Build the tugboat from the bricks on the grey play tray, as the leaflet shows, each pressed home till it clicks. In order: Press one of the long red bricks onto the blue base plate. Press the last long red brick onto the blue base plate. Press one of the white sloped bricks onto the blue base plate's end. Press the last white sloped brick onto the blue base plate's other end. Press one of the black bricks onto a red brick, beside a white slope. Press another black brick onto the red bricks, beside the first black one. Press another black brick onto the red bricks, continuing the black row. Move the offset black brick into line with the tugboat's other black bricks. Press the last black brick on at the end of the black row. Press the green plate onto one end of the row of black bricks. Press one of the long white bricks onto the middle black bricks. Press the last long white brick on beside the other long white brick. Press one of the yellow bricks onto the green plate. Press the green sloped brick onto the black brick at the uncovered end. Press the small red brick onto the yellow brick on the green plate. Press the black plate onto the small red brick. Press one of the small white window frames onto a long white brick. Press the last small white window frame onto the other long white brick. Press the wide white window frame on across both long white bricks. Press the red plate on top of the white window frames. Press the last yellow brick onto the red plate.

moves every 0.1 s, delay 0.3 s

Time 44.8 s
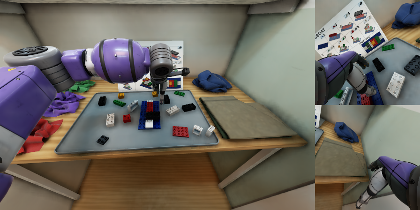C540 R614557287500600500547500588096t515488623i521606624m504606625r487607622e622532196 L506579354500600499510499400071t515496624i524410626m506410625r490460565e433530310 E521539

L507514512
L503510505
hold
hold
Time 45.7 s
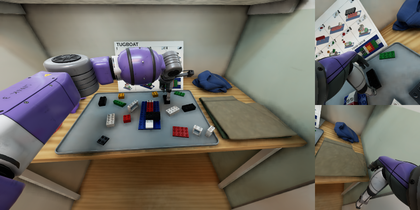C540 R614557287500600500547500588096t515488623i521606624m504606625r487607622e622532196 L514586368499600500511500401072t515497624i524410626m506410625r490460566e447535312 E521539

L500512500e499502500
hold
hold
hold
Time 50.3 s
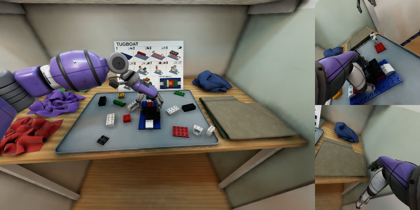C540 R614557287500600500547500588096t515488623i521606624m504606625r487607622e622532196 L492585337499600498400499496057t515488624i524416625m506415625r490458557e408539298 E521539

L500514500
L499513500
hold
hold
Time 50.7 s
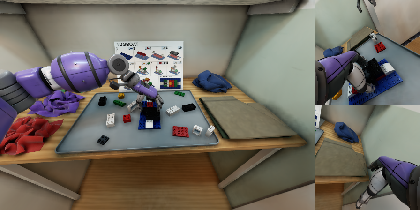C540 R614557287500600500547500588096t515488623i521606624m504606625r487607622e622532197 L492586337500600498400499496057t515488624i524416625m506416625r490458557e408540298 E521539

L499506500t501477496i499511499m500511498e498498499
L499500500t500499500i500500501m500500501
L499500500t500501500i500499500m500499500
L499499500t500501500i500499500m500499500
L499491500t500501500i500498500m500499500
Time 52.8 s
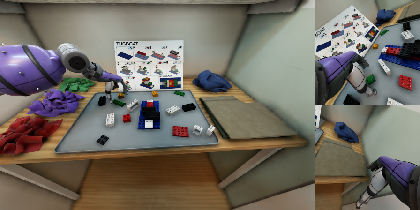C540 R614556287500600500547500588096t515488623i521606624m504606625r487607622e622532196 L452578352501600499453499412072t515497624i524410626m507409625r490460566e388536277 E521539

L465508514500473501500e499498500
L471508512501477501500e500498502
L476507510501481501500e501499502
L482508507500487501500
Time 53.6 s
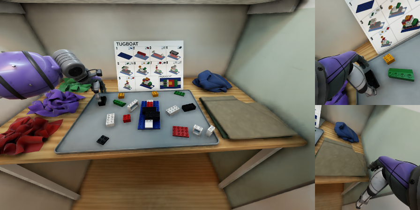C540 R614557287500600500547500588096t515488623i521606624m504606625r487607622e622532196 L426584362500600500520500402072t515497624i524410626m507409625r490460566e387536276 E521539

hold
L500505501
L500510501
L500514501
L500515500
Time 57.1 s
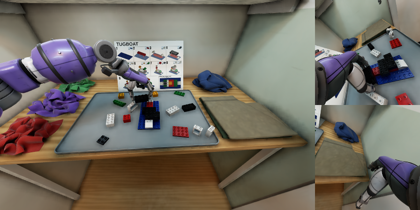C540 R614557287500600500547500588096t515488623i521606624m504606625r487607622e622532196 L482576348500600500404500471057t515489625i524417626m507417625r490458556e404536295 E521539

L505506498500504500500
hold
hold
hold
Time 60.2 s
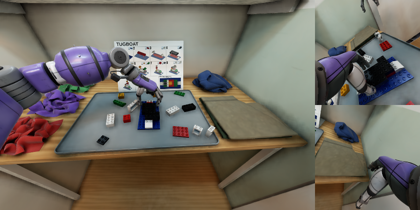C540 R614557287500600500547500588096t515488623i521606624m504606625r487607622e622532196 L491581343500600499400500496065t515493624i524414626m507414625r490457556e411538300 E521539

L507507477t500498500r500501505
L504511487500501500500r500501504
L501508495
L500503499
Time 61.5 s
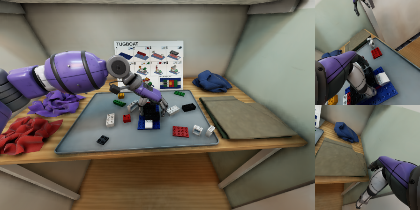C540 R614557287500600500547500588096t515488623i521606624m504606625r487607622e622532196 L496585328500600500400500496073t515497624i524409626m507410625r490460566e406538296 E521539

hold
Lt500494500i499504499m500505500
hold
Lt500494500i500505500m500505500
Lt500495500i500506500m500505500
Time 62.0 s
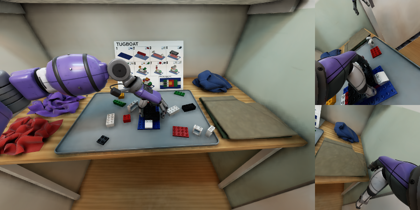C540 R614557287500600500547500588096t515488623i521606624m504606625r487607622e622532196 L496586328500600500400500496072t515497624i524409626m507410625r490460566e406539296 E521539

Lt501500500i500506500m500505500
Lt500499500i500501500m500500501
Lt501482499i500507500m499506499r500500499
Lt502465494i499514499m499514497r500500497
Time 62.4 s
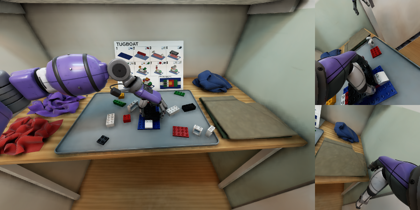C540 R614557287500600500547500588096t515488623i521606624m504606625r487607622e622532196 L496586328500600500400500496061t515491624i524416625m507415625r490460566e406539296 E521539

Lt504455488i498521497m499520495
Li498522497m500521495r500500497
Lt504456487i498524496m500523494r500500497
hold
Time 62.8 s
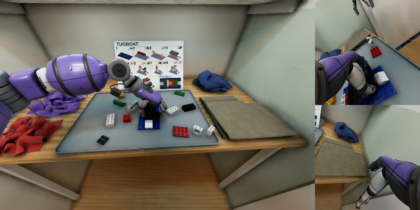C540 R614557287500600500547500588096t515488623i521606624m504606625r487607622e622532196 L496586328500600500400500496058t515489624i524416625m506416625r490460564e406539296 E521539

Lt503457487r500500497
hold
L500501500r500499497
L501502500500500502500
L502503500500500504500
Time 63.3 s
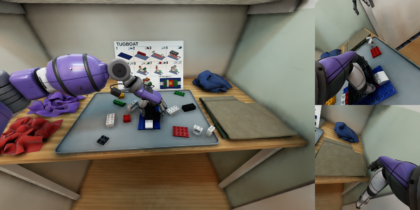C540 R614557287500600500547500588096t515488623i521606624m504606625r487607622e622532196 L496586328500600500400500496057t515488624i524416625m507416625r490460559e406539296 E521539

L502504500499500507500r500499499
L502504500499500509500e511493508
L503504500499500510500
L502504500500500508500
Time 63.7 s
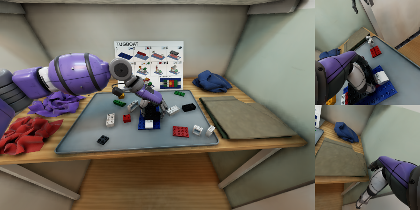C540 R614557287500600500547500588096t515488623i521606624m504606625r487607622e622532196 L496586329496600500400496496057t515489624i524417625m507417625r490459557e407539297 E521539

hold
hold
L499498500500500497500
L497492500500500493500
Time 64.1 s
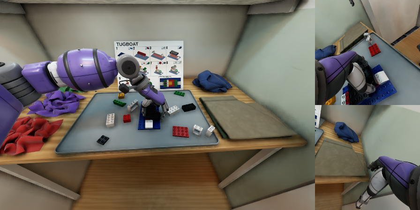C540 R614557287500600500547500588096t515488623i521606624m504606625r487607622e622532196 L497587329485599500401485496057t515490624i524418625m507417625r490458556e412536301 E521539

L493490500500501491500
L489492499500501491500
L488495499500500493500
L490498499500499496500
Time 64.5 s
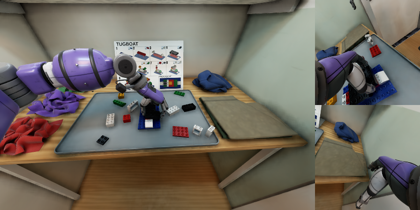C540 R614557287500600500547500588096t515488623i521606624m504606625r487607622e622532196 L496585328491600500400491496057t515489624i524417625m507417625r490458556e410536299 E521539

L494499499
hold
hold
hold
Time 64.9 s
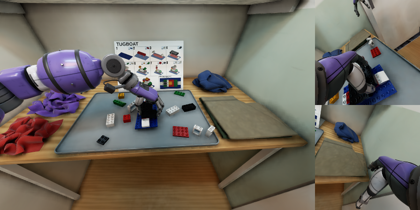C540 R614557287500600500547500588096t515488623i521606624m504606625r487607622e622532196 L492583328500600500400500496057t514489624i524417625m507417625r490458556e404537295 E521539

L510504501500500506500
L518508502500500512500
L517509502500500513500
L508508501500500511500
L503506500500500511500
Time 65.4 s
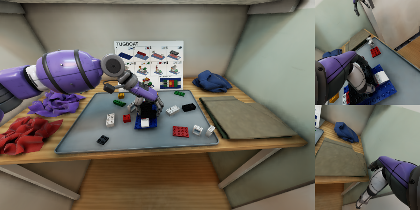C540 R614557287500600500547500588096t515488623i521606624m504606625r487607622e622532196 L493584328497600500400497496057t514489624i524417625m507417625r490458556e405537296 E521539

L503504500500500513500e520491511
L504504500500500515500e524490512
L504505500499500515500e524491511
L504504500499500514500
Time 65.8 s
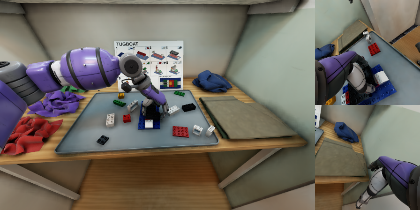C540 R614557287500600500547500588096t515488623i521606624m504606625r487607622e622532196 L497586329482598499402482496057t514489624i524417625m507417625r490458556e415536302 E521539

L503504500499501512500
L501503500500501507500
hold
hold
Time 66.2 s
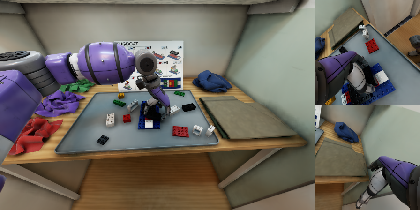C540 R614556287500600500547500588096t515488623i521606624m504606625r487607622e622532196 L498587329460592499408460496057t514490624i524418625m507417625r490458556e425531307 E521539

L499500500
L499497500
L499494500500500499500
L500492499500500498500
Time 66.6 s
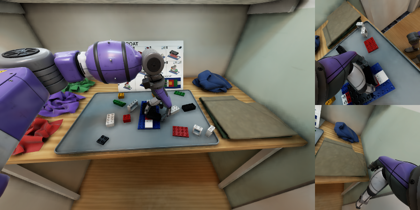C540 R614556287500600500547500588096t515488623i521606624m504606625r487607622e622532196 L498587329455589499411455497057t514489624i524418625m507417625r490458556e428531308 E521539

L500494499
L500498500
hold
hold
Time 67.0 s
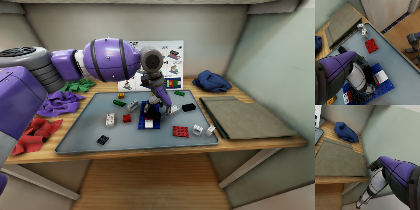C540 R614556287500600500547500588096t515488623i521606624m504606625r487607622e622532196 L498584328456590499410456497057t514489624i524418625m507417625r490458556e428530308 E521539

L496498499500499493500
L492496499501499485500
L489496500501499481500
L488497500501500481500
L489498500501500482500
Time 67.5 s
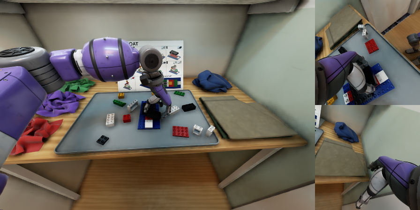C540 R614556287500600500547500588096t515488623i521606624m504606625r487607622e622532196 L498584328457590499410457497057t514489624i524418625m507417625r490458556e425530307 E521539

L490499499500500483500t505455487i498522497m499521495r500499499
L492501500500500487500
L494501500500500491500
L497501500500500495500
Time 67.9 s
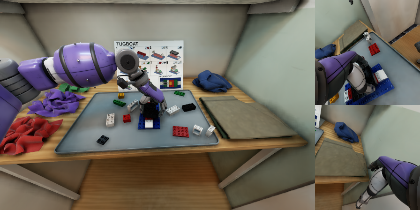C540 R614556287500600500547500588096t515488623i521606624m504606625r487607622e622532196 L494583328484599501401484496057t514489624i524418625m507417625r490458556e410535299 E521539

hold
hold
L500500500499501500500
L500501500
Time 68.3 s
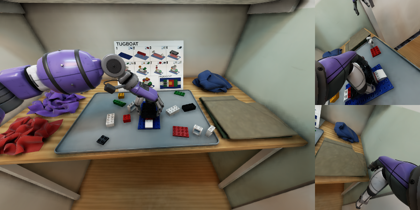C540 R614556287500600500547500588096t515488623i521606624m504606625r487607622e622532196 L492583328499600501400499496057t515489624i523417625m506417625r490457556e404538294 E521539

L500503500499501499500
L500504501
L500505501
L500505500
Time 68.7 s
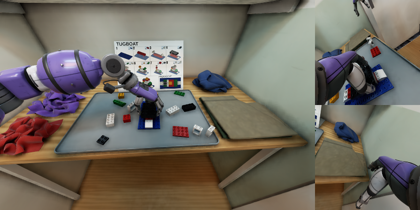C540 R614556287500600500547500588096t515488623i521606624m504606625r487607622e622532196 L492583328499600500400499496057t515489624i523417625m506417625r490457556e404538294 E521539

hold
L500501500
hold
hold
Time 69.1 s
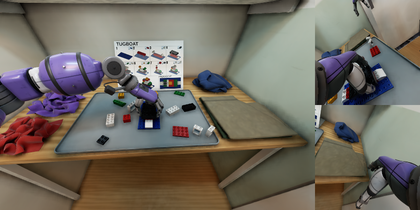C540 R614556287500600500547500588096t515488623i521606624m504606625r487607622e622532196 L492585328500600499400500497057t515489624i523417625m506417625r490457556e404539294 E521539

L500504500
L500508500
L500512500e500500500
L500515500
L499513500
hold
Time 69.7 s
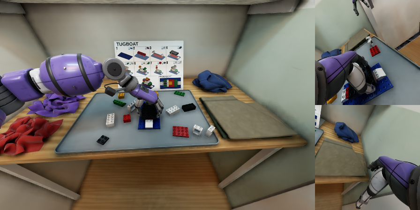C540 R614556287500600500547500588096t515488623i521606624m504606625r487607622e622532197 L492586329500600500400500497057t515489624i523417625m506417625r490457556e404539295 E521539

hold
L499506500t501476497i499512499m500511498
L499501500t499500500i500500501m500501500
L500500500t500501500i500499500m500499500
L500499500t500501500i500499500m500499500
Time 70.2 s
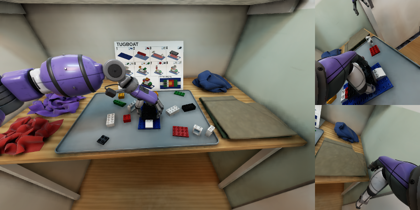C540 R614557287500600500547500588096t515488623i521606624m504606625r487607622e622532197 L492587329501600500400501497057t515489624i523417625m506417625r490457556e404539295 E521539

L499492500t500501500i500498500m500498500
L502483501t500502500i500498500m500498500
L513477506500498500500t500508499i500492500m500492500r500502504
L527476511500496500500t500506500i500493500r500501505
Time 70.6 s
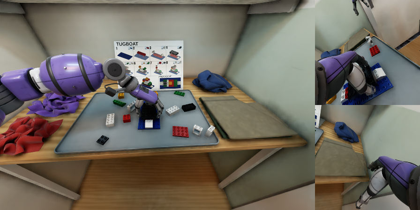C540 R614557287500600500547500588096t515488623i521606624m504606625r487607622e622532196 L492586328500600500400500497062t515492624i523415625m506415625r490457556e404538294 E521539

L541485518500493500500t500503500i500497500m500496500r500501505
L551496522500491500500t500499500i500502499m500501500r500501506e544493526
L555504523500490500500i500502500e550493525
L555506523501490500500m500502500r500501504
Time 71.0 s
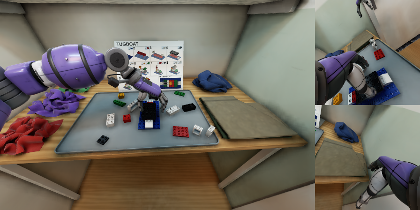C540 R614556287500600500547500588096t515488623i521606624m504606625r487607622e622532196 L497578331500600499400500494075t515498624i524408626m506409625r490458559e408536298 E521539

L555509523501491500500
L551512522501491500500
L543513519501492500500t501499500
L535512515501494499500
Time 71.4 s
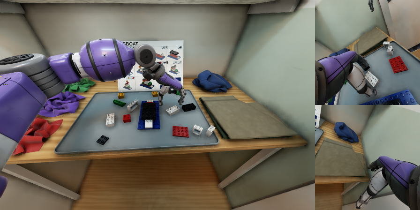C540 R614556287500600500547500588096t515488623i521606624m504606625r487607622e622532196 L519578340500600499402499481073t514497624i524410625m506409625r490459565e428534308 E521539

L524511510501496499500
L515510507501497499500
L507507504
hold
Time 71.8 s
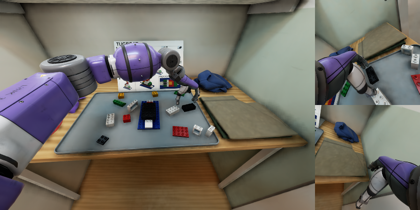C540 R614557287500600500547500588096t515488623i521606624m504606625r487607622e622532196 L537582348499600499404499471072t515496624i524410626m506410625r490460566e447535312 E521539

hold
hold
L500504500
L501509499e500500500
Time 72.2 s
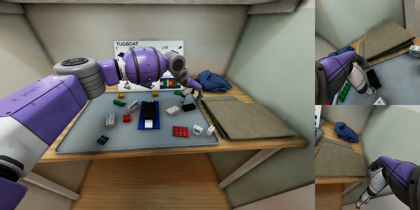C540 R614556287500600500547500588096t515488623i521606624m504606625r487607622e622532196 L542585350500600499405500468071t515496624i524410626m506410625r490460566e451537313 E521539

L501514499
L500514500
L499509500
hold
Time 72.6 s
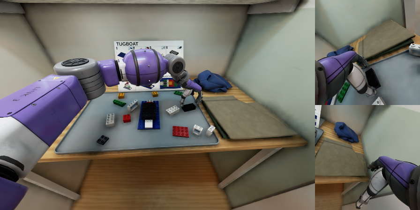C540 R614556287500600500547500588096t515488623i521606624m504606625r487607622e622532196 L542588350500600500405500468071t515496624i524410626m506410625r490460566e451537313 E521539

hold
hold
L500501500t500493500i500504499m500505500
L500502500
Lt500493500i500505500m500505500
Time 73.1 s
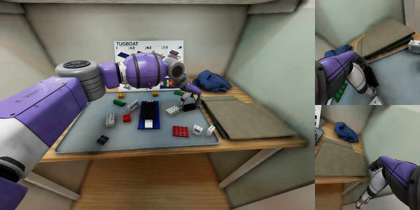C540 R614556287500600500547500588096t515488623i521606624m504606625r487607622e622532196 L542590350500600500405500468071t515496624i524410626m506410625r490460566e451538313 E521539

Lt500494500i500506500m500505500
Lt500499500i500506500m500500501
L500499500501501501500t500491500i500504500m500504500
L500493500t501474497i499511500m500511498r500500498
L497484501500501500500t503459490i498519498m499519495r500500497
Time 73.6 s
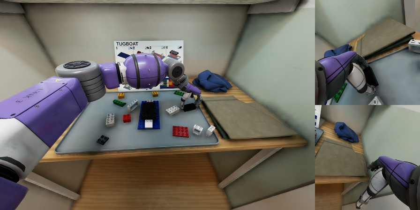C540 R614556287500600500547500588096t515488623i521606624m504606625r487607622e622532196 L542591350500600500405500468061t515491624i524415625m506415625r490460566e451539313 E521539

L487475501500502499500t504457488i498522497m499521494
L473471502500504500500t504457487i498524496m499523494r500500497
L459473503500506500500r500500497
L449479503499508500500e461494494
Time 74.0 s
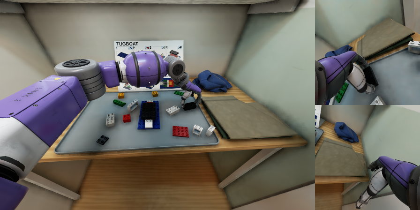C540 R614556287500600500547500588096t515488623i521606624m504606625r487607622e622532196 L541588350500600500405500469058t515488624i523416625m506415625r490460564e451537313 E521539

L443485504499509500500t503457487r500499497e458497491
L442489504499510500500e460500489
L443495504499509500500e463503488
L448499504499509500500r500499498e470504489
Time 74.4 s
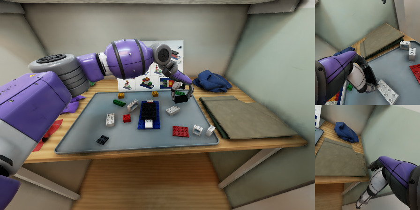C540 R614556287500600500547500588096t515488623i521606624m504606625r487607622e622532196 L526578351500600501403500477057t515488624i523416625m505416625r490460560e438534311 E521539

L454502503499507501500e476504490
L464504502500506501500e481504491
L475507502500504500500r500499499e486504493
L486509501
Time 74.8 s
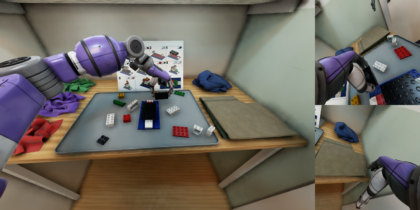C540 R614557287500600500547500588096t515488623i521606624m504606625r487607622e622532196 L503575352501600500401501490057t515488624i523416625m505416625r490458558e422535306 E521539

L494506501499501501500
hold
hold
hold
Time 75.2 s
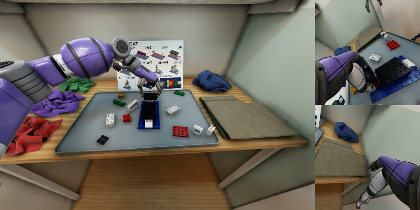C540 R614556287500600500547500588096t515488623i521606624m504606625r487607622e622532196 L492577353501600500400501496057t515488624i523416625m505416625r490457556e416536303 E521539

L499505500498501500500
L499510499497501500500
L499513498497501500500
L500512498
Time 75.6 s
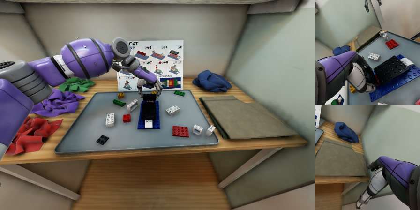C540 R614556287500600500547500588096t515488623i521606624m504606625r487607622e622532196 L491577353500600499400500497057t515488624i523416625m505416625r490457556e416537303 E521539

L500509499
L500507500
hold
hold
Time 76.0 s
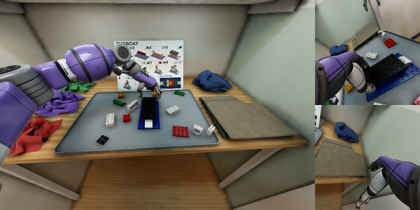C540 R614556287500600500547500588096t515488623i521606624m504606625r487607622e622532196 L491582352500600496400500498057t515488624i523416625m505416625r490457556e417539303 E521539

hold
L500504500
L500508500t502457487m501522494
L500512500
L500515500500500501500
L499513499
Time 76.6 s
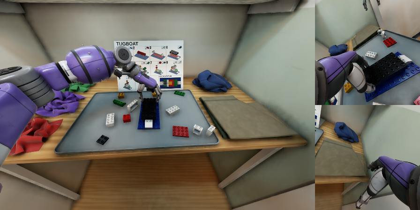C540 R614556287500600500547500588096t515488623i521606624m504606625r487607622e622532196 L491584352500600496400500498057t515488624i523416625m505416625r490457556e417540303 E521539

Lt504456487m499521495
hold
hold
L499506500t501477496i499512499m500511498
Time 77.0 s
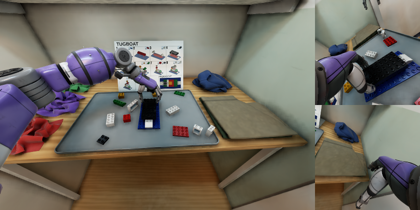C540 R614556287500600500547500588096t515488623i521606624m504606625r487607622e622532197 L491585353500600497400500497057t515489624i523417625m507417625r490457556e417540304 E521539

L499501500t499500500i500501500m501500500
L499500500t500501500i500499500m500499500
L499499500t500501500i500499500m500499500
L499491500t500501500i500498500m500499500
L501483501500499500500t500502500i500498500m500498500
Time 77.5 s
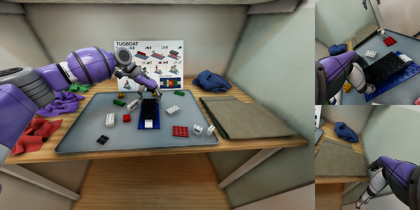C540 R614556287500600500547500588096t515488623i521606624m504606625r487607622e622532196 L491584352499600497400499498059t515490624i523416625m506416625r490457556e417540303 E521539

L512477506500491500500t500509499i500492500m500492500r500501504e506487503
L522480511501483500500t500507500i500494500m500493500r500502506e510485505
L525487514501481500500t500504500i500498500m500497500r500503507
L523495513501482500500t500499500i500502500m500502500r500501505
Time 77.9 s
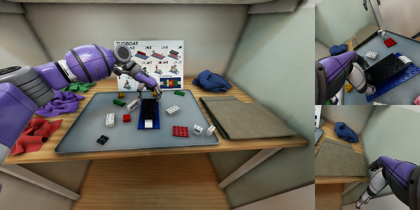C540 R614556287500600500547500588096t515488623i521606624m504606625r487607622e622532196 L491581352499600496400499497063t515492624i523413625m507414625r490457556e417539303 E521539

L516503509501487500500t500498500r500501504
L510509505501492499500r500500502
L504507502
L502503501500499500500
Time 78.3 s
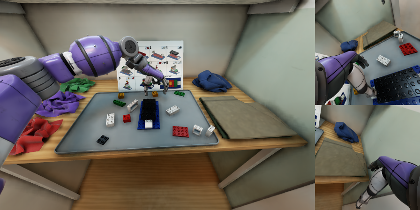C540 R614557287500600500547500588096t515488623i521606624m504606625r487607622e622532196 L499576357500600497403499476075t515498624i523408625m506408625r490460563e422535306 E521539

L500501500
hold
hold
hold
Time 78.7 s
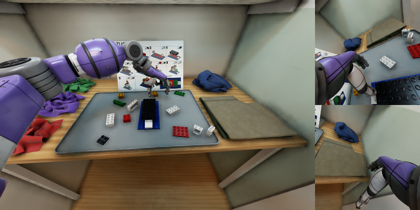C540 R614556287500600500547500588096t515488623i521606624m504606625r487607622e622532196 L503578359500600497406499466072t515497624i523410625m506410625r490460566e423535306 E521539

Li500499500m500501500
Lt500503501i498495501m499512498
Lt500509500i495490500m498531484
Lt500513499i493488499m499543461
Lt500512498i494491498m501531456
